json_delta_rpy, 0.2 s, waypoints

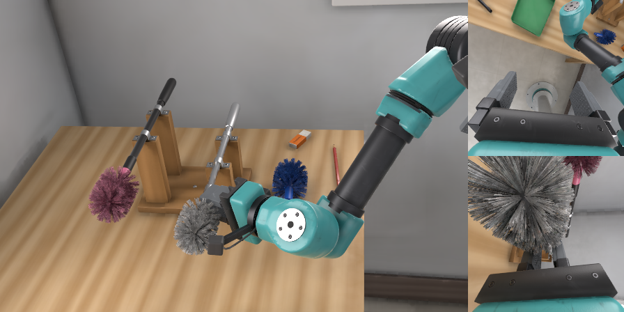R 887 -1 919, 81 -56 -15, 17 -2 99, 20. L 513 192 1144, 44 -5 -90, 1 -100 7, 94. Camera 730 769 1575, 12 -80 -59, -99 -7 -10

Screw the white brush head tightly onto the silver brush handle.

{"right": {"position": {"x": 0.1, "y": 0.0, "z": 0.7}, "rotation": {"roll": 0.7, "pitch": 3.9, "yaw": 0.0}, "grip": 0.26}, "left": {"position": {"x": 0.0, "y": -0.1, "z": 0.0}}}
